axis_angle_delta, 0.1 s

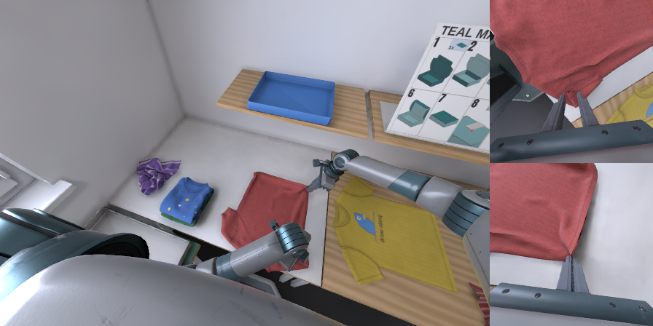R 641 -146 822, 0 24 -97, 100 -1 0, 3. L 315 -124 828, 8 -25 -96, 90 -40 17, 30. Base. Head 18 52. Camera 126 21 1594, 58 19 -79, 31 -95 0

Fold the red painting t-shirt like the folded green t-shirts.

right position: 0.0 0.0 0.0; rotation: -0.62 -0.79 0.01 0.1; gripper: 0.0
left position: 0.2 -0.3 -0.4; rotation: 0.46 0.58 0.67 7.4
